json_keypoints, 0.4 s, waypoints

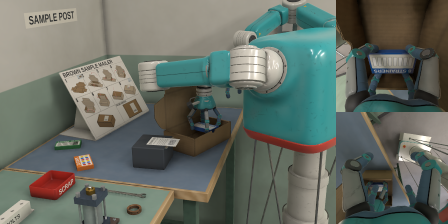R 355 -109 154, 1 1 -100, -79 61 0, 101, tips 0 -57 123, 58 0 123, 0 57 123, -57 0 123. L 404 58 53, -1 0 -100, 60 80 -1, 76, tips 0 46 123, 45 0 123, 0 -43 123, -43 0 123. Base. Camera -566 1063 554, 73 -62 -30, -66 -75 -4
{"right": {"points": [354.6, -109.8, 274.2, 403.3, -145.6, 154.2, 307.3, -71.5, 154.3], "thumb": [0.0, -57.4, 123.2], "index": [57.5, 0.0, 123.1], "middle": [0.0, 57.3, 123.0], "ring": [-57.4, 0.0, 123.3]}, "left": {"points": [405.4, 58.4, 173.3, 433.3, 96.4, 53.1, 375.5, 20.3, 53.6], "thumb": [0.0, 45.5, 123.0], "index": [45.1, 0.0, 122.8], "middle": [0.0, -43.4, 122.9], "ring": [-43.2, 0.0, 122.9]}, "base": [0.0, 0.0, 0.000]}

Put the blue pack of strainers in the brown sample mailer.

{"right": {"points": [354.5, -110.0, 274.3, 403.5, -146.0, 154.2, 307.0, -71.5, 154.4], "thumb": [0.0, -57.3, 123.3], "index": [57.4, 0.0, 122.9], "middle": [0.0, 57.3, 122.8], "ring": [-56.9, 0.0, 123.1]}, "left": {"points": [404.8, 59.0, 135.4, 428.9, 90.7, 15.2, 379.7, 26.1, 15.7], "thumb": [0.0, 35.3, 121.6], "index": [27.9, 0.0, 120.0], "middle": [0.0, -26.8, 120.2], "ring": [-27.7, 0.0, 120.4]}, "base": [-0.1, 0.0, 0.000]}
